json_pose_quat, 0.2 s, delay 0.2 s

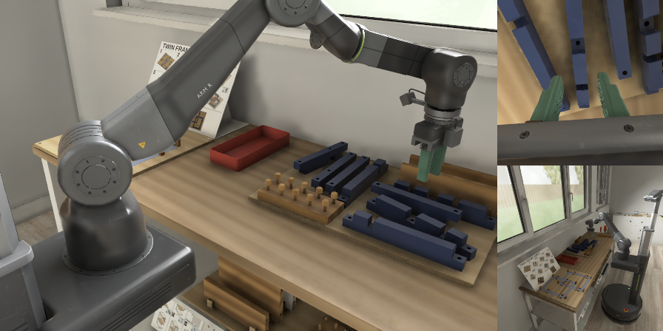R 613 -400 165, 0 0 -100, 98 -22 0, 38. Base. Camera -300 -645 609, 69 57 -44, 64 -77 0
{"arm": {"position": [0.613, -0.400, 0.165], "rotation": [0.002, -0.780, -0.626, -0.001], "gripper": 0.038}, "base": [0.000, 0.000, 0.000]}

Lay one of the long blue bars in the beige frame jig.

{"arm": {"position": [0.611, -0.404, 0.157]}}
